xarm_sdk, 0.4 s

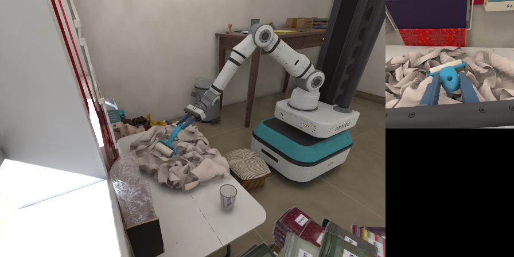R 794 -126 136, 89 18 -41, 20 -98 0, 31. Camera 1116 664 611, -38 -78 -50, -89 46 -3
arm.set_servo_cartesian([793.5, -126.0, 135.6, 179.7, -65.5, 11.6])
arm.set_gripper_position(243)

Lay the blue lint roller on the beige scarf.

arm.set_servo_cartesian([768.2, -130.8, 97.3, 179.6, -65.4, 11.6])
arm.set_gripper_position(218)
